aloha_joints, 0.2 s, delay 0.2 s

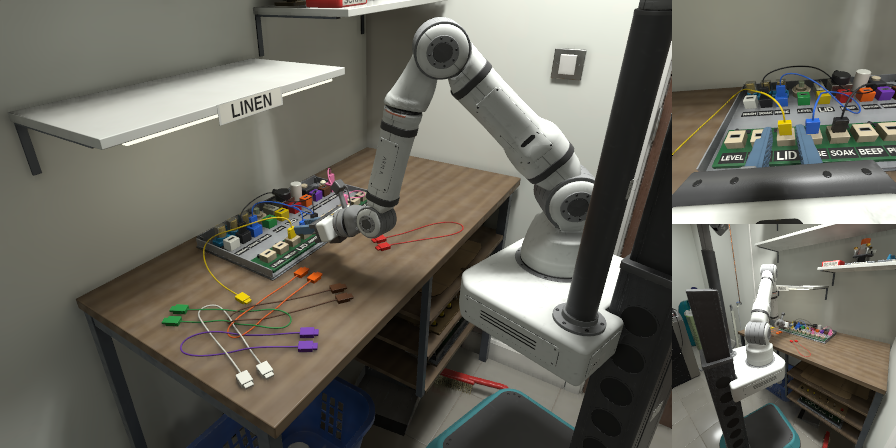R joints -47 38 130 -147 59 -8, 529 346 82, 90 27 -35, 29 -96 1, 31. Torso joints 471. Base. Camera -374 918 651, 71 -53 -47, -61 -79 -4
[-0.818, 0.665, 2.264, -2.562, 1.037, -0.137, 0.28, 0.471, 0.000, 0.000, 0.000]

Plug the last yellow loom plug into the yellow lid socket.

[-0.806, 0.556, 2.267, -2.555, 1.027, -0.145, 0.28, 0.471, 0.000, 0.000, 0.000]
